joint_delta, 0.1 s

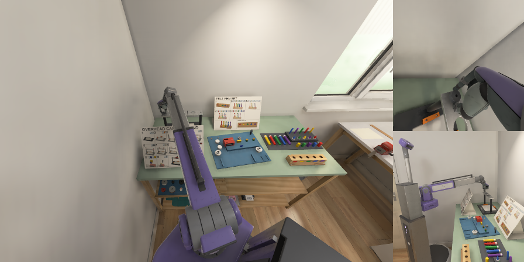R joints 32 95 256 21 -64 -36, 786 -369 1048, 0 0 -100, 100 1 0, 5, tips 7 29 122, 24 63 123, 7 35 81, -8 30 73, -18 31 64. Torso joints 683. Base. Head -49 44. Camera 11 108 1667, 48 -54 -69, -75 -66 0

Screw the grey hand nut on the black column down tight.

R500500500500500500496t513514495i495486496m500500500r500500500l500500500 B500500500
